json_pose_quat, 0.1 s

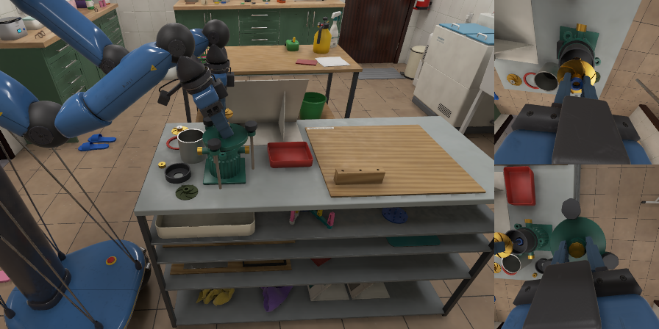R 671 -71 316, 38 10 -92, 24 -97 0, 36. L 642 160 256, 0 0 -100, 0 -100 0, 24. Base. Camera 729 -718 682, -1 80 -59, 100 0 -1
{"right": {"position": [0.671, -0.071, 0.316], "rotation": [0.027, -0.972, -0.119, -0.198], "gripper": 0.036}, "left": {"position": [0.642, 0.160, 0.256], "rotation": [0.001, 1.000, 0.002, -0.001], "gripper": 0.024}, "base": [0.000, 0.000, 0.000]}

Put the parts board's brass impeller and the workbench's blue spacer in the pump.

{"right": {"position": [0.670, -0.071, 0.319], "rotation": [0.027, -0.972, -0.119, -0.199], "gripper": 0.000}, "left": {"position": [0.641, 0.160, 0.241], "gripper": 0.000}}
